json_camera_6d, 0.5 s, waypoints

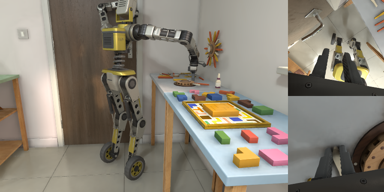R 405 -129 1669, -1 97 26, -32 24 -91, 16. L -110 -672 1927, 0 97 26, 71 18 -68, 28. Base. Camera 1145, 0 -97 -26
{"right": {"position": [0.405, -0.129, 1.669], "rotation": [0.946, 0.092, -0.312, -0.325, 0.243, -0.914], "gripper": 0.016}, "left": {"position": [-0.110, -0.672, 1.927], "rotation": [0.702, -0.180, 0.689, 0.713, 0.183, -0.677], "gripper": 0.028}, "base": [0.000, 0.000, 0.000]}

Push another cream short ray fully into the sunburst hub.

{"right": {"position": [0.409, -0.160, 1.656], "rotation": [0.946, 0.091, -0.312, -0.325, 0.243, -0.914], "gripper": 0.000}, "left": {"position": [-0.109, -0.672, 1.926], "rotation": [0.701, -0.181, 0.689, 0.713, 0.182, -0.677], "gripper": 0.028}, "base": [0.000, 0.000, 0.000]}
